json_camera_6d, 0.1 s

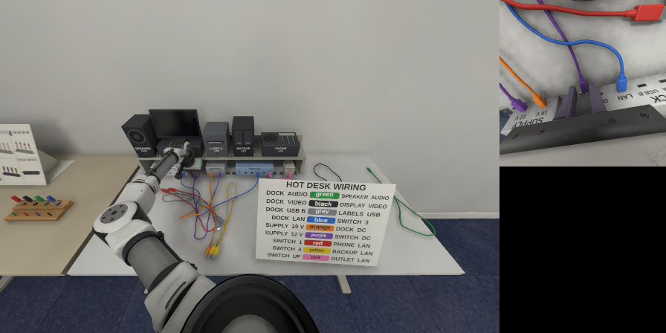R -285 45 871, 0 54 84, -100 -1 1, 23. Base. Head 0 43. Camera 652, 0 -73 -68
{"arm": {"position": [-0.285, 0.045, 0.871], "rotation": [-0.015, 0.839, -0.543, -1.000, -0.012, 0.009], "gripper": 0.023}, "base": [0.000, 0.000, 0.000], "head": [-0.001, 0.751]}

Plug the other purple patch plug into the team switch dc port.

{"arm": {"position": [-0.285, 0.054, 0.878], "rotation": [-0.009, 0.839, -0.544, -1.000, -0.008, 0.004], "gripper": 0.023}, "base": [0.000, 0.000, 0.000], "head": [-0.002, 0.751]}
